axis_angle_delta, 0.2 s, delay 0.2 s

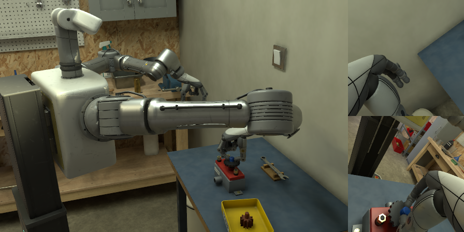R 497 -242 100, -4 5 -100, -60 80 7, 6, tips 17 35 122, 19 65 124, 7 49 68, -11 47 60. L 605 128 181, 0 0 -100, -95 31 0, 67, tips 12 -9 134, 26 -92 136, 7 -92 136, -11 -44 71. Base. Camera -232 -1016 692, 50 78 -37, 83 -55 -4

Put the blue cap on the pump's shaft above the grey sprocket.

right position: 0.0 0.0 1.1; rotation: -0.68 -0.73 0.02 0.3; gripper: 1.2; thumb: -0.1 -0.4 0.0; index: -0.1 0.4 0.0; middle: 0.0 0.0 0.3; ring: 0.0 -0.1 0.3
left position: 0.0 0.0 0.0; gripper: 6.7; thumb: 0.1 0.0 0.0; index: 0.0 0.0 0.0; middle: 0.0 0.0 0.0; ring: 0.0 0.0 -0.1
base: 0.0 0.0 0.0
